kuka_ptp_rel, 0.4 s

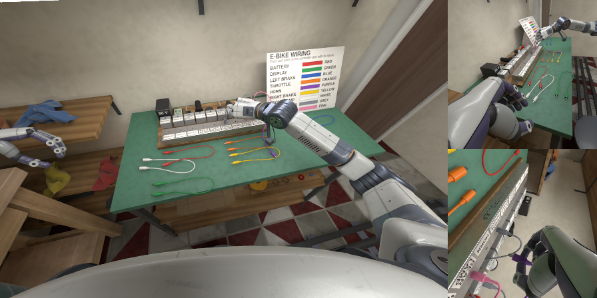R joints 47 40 -50 106 47 -37 -57, 653 -96 134, 88 2 -47, -1 100 2, 0, tips 19 35 106, 19 56 107, 6 45 63, -10 43 56, -22 41 51. L joints 78 95 -81 83 146 -83 -49, 390 479 183, -25 -49 -84, -75 64 -15, 24, tips 15 -28 124, 21 -66 125, 4 -66 125, -12 -67 122, -27 -69 109. Torso joints 674. Base. Camera 125 -4 538, 61 -3 -79, -5 -100 0

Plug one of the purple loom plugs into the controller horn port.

R: PTP_REL {A1 0.20, A2 -2.29, A3 -3.21, A4 -6.62, A5 1.50, A6 5.54, A7 -5.25}
R: GRIP(0.3)
R: SET_thumb({thumb_x -0.5, thumb_y -1.9, thumb_z 1.6})
R: SET_index({index_x -0.7, index_y 1.4, index_z 1.6})
L: GRIP(23.4)
